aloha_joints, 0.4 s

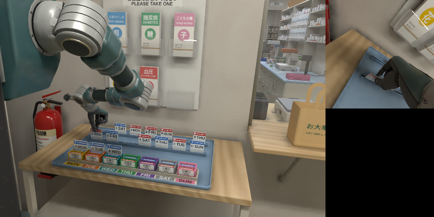R joints 52 11 -81 75 16 -72 81, 591 69 75, 2 1 -100, 99 -13 1, 0, tips 15 37 124, 17 53 126, 6 43 73, -10 40 65, -21 39 59. Torso joints 833. Base. Camera -476 -450 527, 94 17 -28, 19 -98 3
[0.910, 0.191, -1.418, 1.315, 0.279, -1.249, 1.411, 0.00, 0.015, 0.037, 0.124, 0.017, 0.053, 0.126, 0.006, 0.043, 0.073, -0.010, 0.040, 0.065, -0.021, 0.039, 0.059, 0.833, 0.000, 0.000, 0.000]

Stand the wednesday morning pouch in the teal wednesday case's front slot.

[0.937, 0.207, -1.405, 1.374, 0.306, -1.302, 1.401, 0.00, 0.016, 0.049, 0.120, 0.018, 0.042, 0.121, 0.007, 0.043, 0.069, -0.010, 0.040, 0.060, -0.020, 0.040, 0.055, 0.833, 0.000, 0.000, 0.000]
